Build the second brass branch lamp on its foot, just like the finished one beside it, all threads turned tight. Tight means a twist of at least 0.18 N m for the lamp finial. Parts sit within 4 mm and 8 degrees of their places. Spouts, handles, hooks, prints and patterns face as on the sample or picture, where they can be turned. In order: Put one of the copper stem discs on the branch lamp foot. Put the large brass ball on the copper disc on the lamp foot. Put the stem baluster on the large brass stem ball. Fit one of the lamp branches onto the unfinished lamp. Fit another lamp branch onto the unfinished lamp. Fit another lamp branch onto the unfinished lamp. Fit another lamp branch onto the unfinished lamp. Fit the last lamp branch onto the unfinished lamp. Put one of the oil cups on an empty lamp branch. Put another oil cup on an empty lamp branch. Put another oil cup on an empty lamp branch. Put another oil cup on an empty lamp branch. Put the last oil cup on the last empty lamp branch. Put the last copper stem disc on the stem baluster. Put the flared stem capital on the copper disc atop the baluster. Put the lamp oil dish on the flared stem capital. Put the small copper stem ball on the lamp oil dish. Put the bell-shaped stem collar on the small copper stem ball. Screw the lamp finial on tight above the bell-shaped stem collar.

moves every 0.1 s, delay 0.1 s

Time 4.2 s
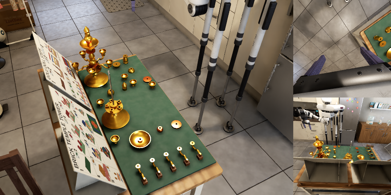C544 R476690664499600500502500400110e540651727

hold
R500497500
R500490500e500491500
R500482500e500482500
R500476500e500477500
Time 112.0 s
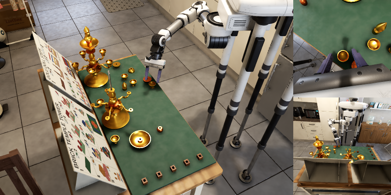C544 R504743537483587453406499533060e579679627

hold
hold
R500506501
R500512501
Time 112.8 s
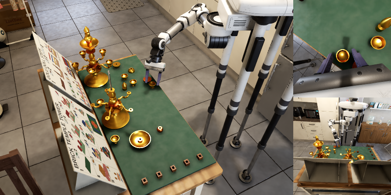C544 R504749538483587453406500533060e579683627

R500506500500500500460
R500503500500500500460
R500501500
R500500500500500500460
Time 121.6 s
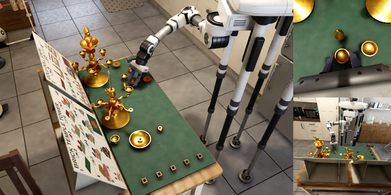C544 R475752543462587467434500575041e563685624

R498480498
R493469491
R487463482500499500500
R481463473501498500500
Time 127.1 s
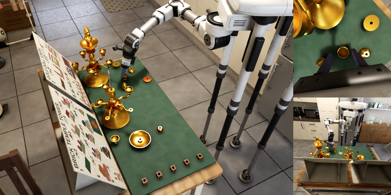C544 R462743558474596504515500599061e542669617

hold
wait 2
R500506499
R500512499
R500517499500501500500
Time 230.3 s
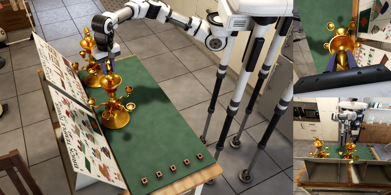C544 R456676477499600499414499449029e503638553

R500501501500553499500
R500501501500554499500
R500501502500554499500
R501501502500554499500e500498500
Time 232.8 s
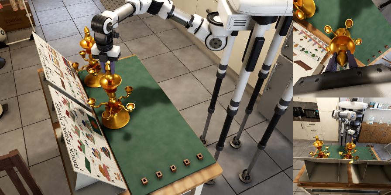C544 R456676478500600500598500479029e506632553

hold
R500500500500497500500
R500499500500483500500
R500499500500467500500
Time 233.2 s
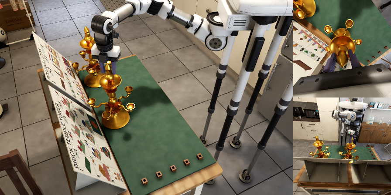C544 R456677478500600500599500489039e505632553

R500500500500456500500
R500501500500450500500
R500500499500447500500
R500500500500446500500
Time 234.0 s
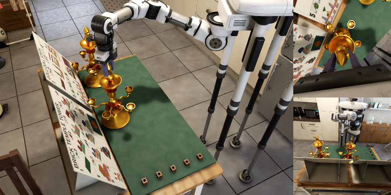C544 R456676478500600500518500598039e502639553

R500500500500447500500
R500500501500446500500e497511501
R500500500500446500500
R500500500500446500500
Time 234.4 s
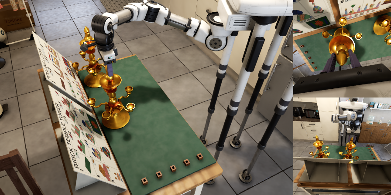C544 R456676478499600500451500587039e501642553

R500499499500446500500e500500500
R500500500500447500500e502496501
R500500500500447500500
R500500500500446500500
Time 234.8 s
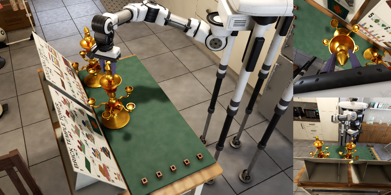C544 R456676478499600500404499527039e501643553

R500500500500446500500
R500501500500446500500e501496501
R500500500500446500500
R500500500500447500500
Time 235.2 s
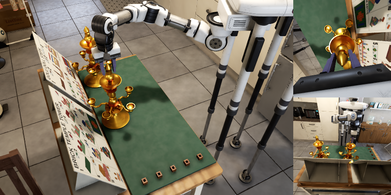C544 R456676478499600500419499442039e501643553

R500501500500447500500
R500500500500446500500e501497500
R500499500500446500500e503492501
R500499500500446500500
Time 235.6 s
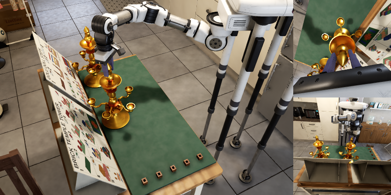C544 R456676478499600500474499403039e501644553

R500500500500446500500
R500501500500448500500
R500501500500454500500
R500500500500463500500
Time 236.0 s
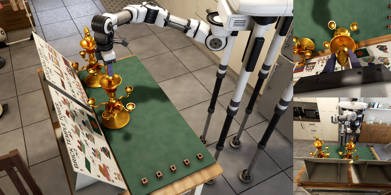C544 R456677478500600499555500417039e500646553

R500499500500479500500
R500500500
R500500500500499500500
R500500500500500500461
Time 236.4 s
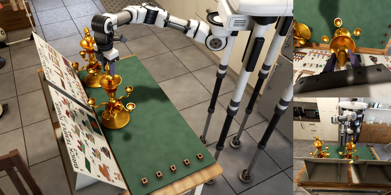C544 R456676478500600499570500429039e500646553

hold
hold
hold
hold
hold
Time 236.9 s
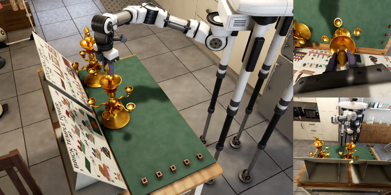C544 R456676478500600499570500428029e500646552

R500500500500503501500
R500500500500517500500
R500501500501532500500
R500501500501544500500
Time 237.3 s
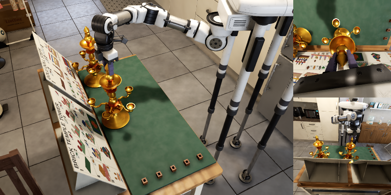C544 R456676478500600499551500414029e500645553

R499501500500551500500
R499501501500554500500
R499501501500554500500
R499501501500554500500
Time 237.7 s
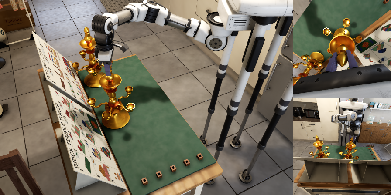C544 R456676477499600499486499401029e501643553

R500501501500555500500
R500501501500555499500
R500501501500554499500
R500501502500554499500
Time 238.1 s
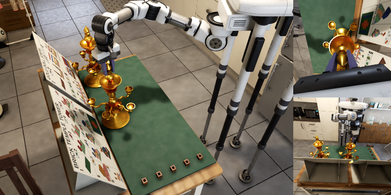C544 R456676477499600499414499449029e502639553

R500501502500555499500
R500501502500555499500
R500501502500554499500
R501501502500554499500
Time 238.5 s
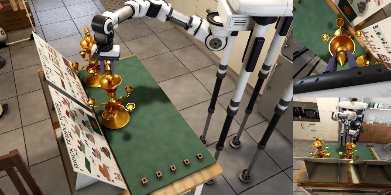C544 R456676477499600499403499526029e504635553

R501501502500555499500e502495500
R501501502500555499500e500500500
R501501502500554499500
R501501501500554499500e499503501
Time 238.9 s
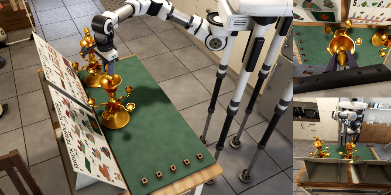C544 R456677477498600500443499582029e505634553

R501501501500554499500
R502501501499554499500e501498501
R502501501499554499500e499503502
R501501501499554499500e499504503
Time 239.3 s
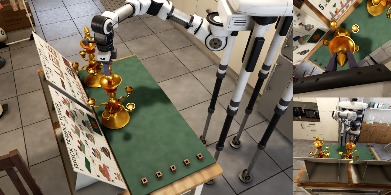C544 R456677478499600500519500598029e505633553

R501501501499554500500
R501501500500555500500e500502502
R501501500500554500500
R501501500500547500500
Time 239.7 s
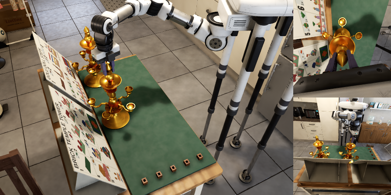C544 R456677478500600500583500555029e505633553

R501501500500537500500e502496501
R501501500500522500500
hold
hold
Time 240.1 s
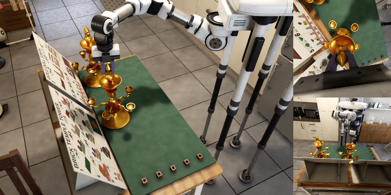C544 R456677478500600500599500514029e505632553

hold
R500501500500501500517
hold
hold
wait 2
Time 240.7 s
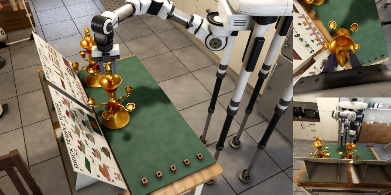C544 R456677478500600500599500513046e505632553

hold
R500495500
R500488500
R501477500
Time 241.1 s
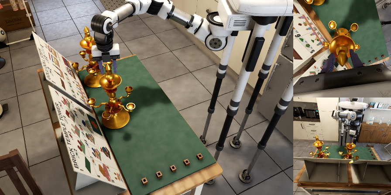C544 R456675478500600500599500513046e506631552

R501466500
R506461502
R516462507e508488505
R526469512e507494516
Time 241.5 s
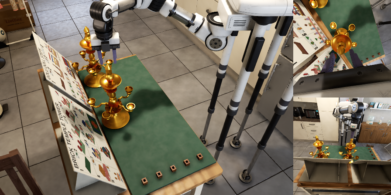C544 R459659479500600500599501513046e509625551

R531478515e509494523
R528487514
R521492510
R513496505
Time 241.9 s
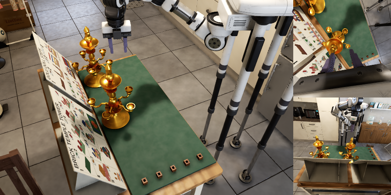C544 R470653484499600500599501513046e512623559

R506498502
hold
hold
hold
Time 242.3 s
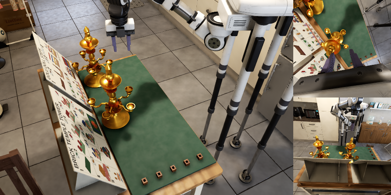C544 R472652485499600500599501513046e513622561

hold
hold
hold
hold
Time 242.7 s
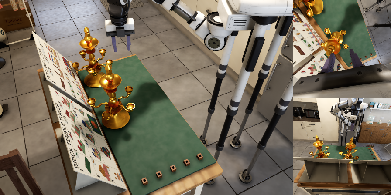C544 R472652485500600500599500513046e513622561

hold
hold
hold
hold
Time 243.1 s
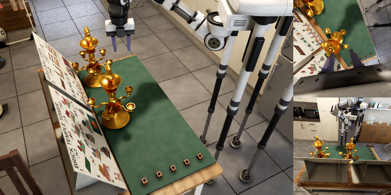C544 R472652485500600500599500513046e513622561

done
